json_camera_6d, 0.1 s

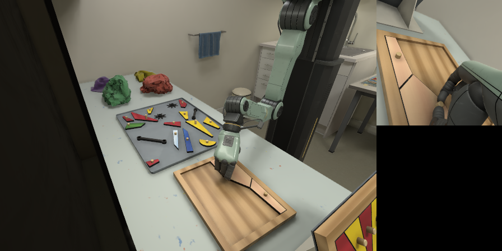R 150 186 728, 0 87 49, -38 46 -80, 2, tips 22 40 129, 24 69 131, 8 53 76, -13 51 68. Base. Camera 566, -2 -85 -53
{"arm": {"position": [0.150, 0.186, 0.728], "rotation": [0.925, 0.185, -0.331, -0.379, 0.458, -0.804], "gripper": 0.002, "thumb": [0.022, 0.040, 0.129], "index": [0.024, 0.069, 0.131], "middle": [0.008, 0.053, 0.076], "ring": [-0.013, 0.051, 0.068]}, "base": [0.000, 0.000, 0.000]}

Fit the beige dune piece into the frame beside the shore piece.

{"arm": {"position": [0.150, 0.186, 0.728], "rotation": [0.925, 0.184, -0.331, -0.379, 0.459, -0.804], "gripper": 0.003, "thumb": [0.022, 0.039, 0.129], "index": [0.024, 0.071, 0.131], "middle": [0.008, 0.053, 0.076], "ring": [-0.013, 0.050, 0.068]}, "base": [0.000, 0.000, 0.000]}
